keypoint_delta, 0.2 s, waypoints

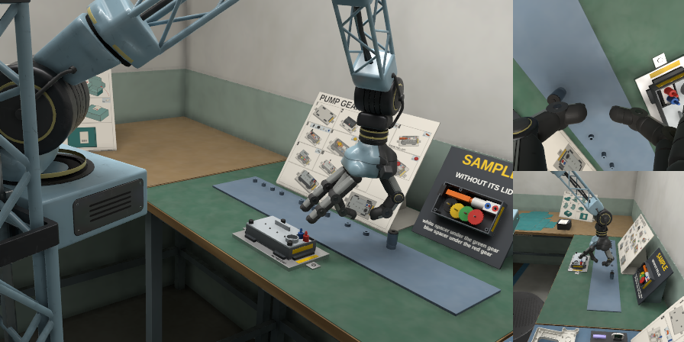R 263 492 1185, -1 100 0, -99 -1 -12, 29, tips 0 -28 158, 30 123 159, 0 25 160, -30 124 157. Camera 579, 2 32 95, 100 -5 0

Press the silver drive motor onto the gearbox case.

R546506511507499496497500505t500500499i500502498m500500500r500500500
